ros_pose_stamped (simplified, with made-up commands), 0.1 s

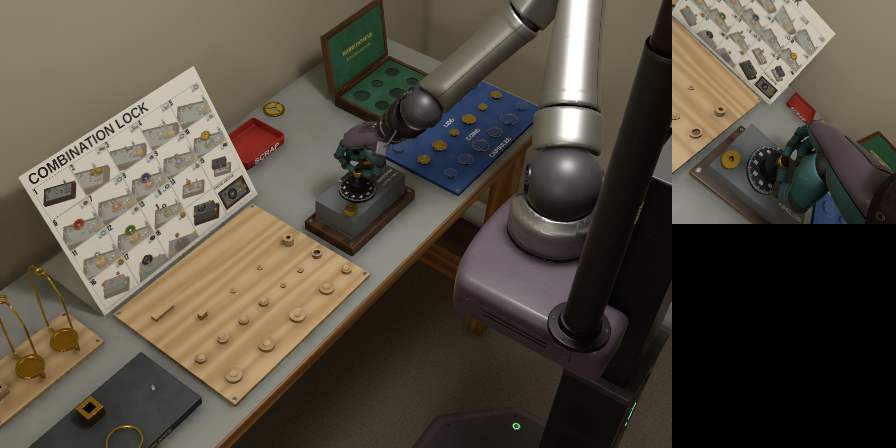R 486 -77 106, 1 -1 -100, 100 9 1, 6, tips 17 31 106, 18 60 108, 6 44 66, -10 42 59, -21 41 53. Base. Camera -231 985 1272, 41 -57 -71, -81 -59 0
pose: {position: {x: 0.4857, y: -0.0770, z: 0.1060}, orientation: {x: 0.675, y: 0.738, z: 0.002, w: 0.007}}
gripper: {position: 0.0056}
thumb: {thumb_x: 0.0171, thumb_y: 0.0313, thumb_z: 0.1061}
index: {index_x: 0.0184, index_y: 0.0596, index_z: 0.1081}
middle: {middle_x: 0.0064, middle_y: 0.0441, middle_z: 0.0660}
ring: {ring_x: -0.0096, ring_y: 0.0417, ring_z: 0.0588}
little: {little_x: -0.0214, little_y: 0.0410, little_z: 0.0532}
base: {forward: 0.0000, left: 0.0000, turn_left: 0.000}

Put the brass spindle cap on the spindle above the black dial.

pose: {position: {x: 0.4856, y: -0.0771, z: 0.1053}, orientation: {x: 0.675, y: 0.738, z: 0.005, w: 0.012}}
gripper: {position: 0.0029}
thumb: {thumb_x: 0.0168, thumb_y: 0.0323, thumb_z: 0.1053}
index: {index_x: 0.0190, index_y: 0.0559, index_z: 0.1063}
middle: {middle_x: 0.0064, middle_y: 0.0441, middle_z: 0.0655}
ring: {ring_x: -0.0098, ring_y: 0.0419, ring_z: 0.0584}
little: {little_x: -0.0211, little_y: 0.0410, little_z: 0.0527}
base: {forward: 0.0000, left: -0.0002, turn_left: 0.000}
